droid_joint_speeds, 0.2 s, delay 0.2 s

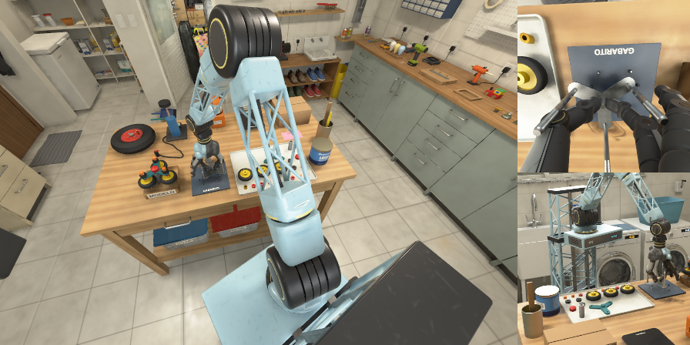R joints 13 37 14 107 -14 37 -55, 698 -25 958, 0 0 -100, 42 91 0, 5, tips 0 -17 175, 30 95 176, 0 12 178, -30 100 174. Torso joints 563. Camera 5 160 1711, 54 -37 -76, -56 -83 0

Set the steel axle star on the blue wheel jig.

[-0.02, 0.01, 0.00, 0.00, -0.01, -0.01, 0.02, 1.00, 0.000, 0.000, 0.000, 0.000, 0.000, 0.000, 0.000, 0.000, 0.000, 0.000, 0.000, 0.000, 0.000]
